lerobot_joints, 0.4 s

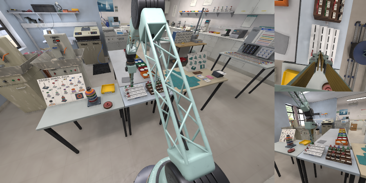R joints 3 47 86 0 46 87, 909 -47 160, 1 0 -100, -100 0 -1, 2. Torso joints 148. Camera 60 182 787, 72 -25 -65, -33 -94 0
{"j1.pos": 3.0, "j2.pos": 46.8, "j3.pos": 86.4, "j4.pos": -0.3, "j5.pos": 46.3, "j6.pos": 87.4, "grip.pos": 1, "t1.pos": 148.3}

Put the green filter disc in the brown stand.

{"j1.pos": 8.9, "j2.pos": 45.7, "j3.pos": 86.9, "j4.pos": -0.1, "j5.pos": 47.6, "j6.pos": 81.5, "grip.pos": 0, "t1.pos": 148.1}
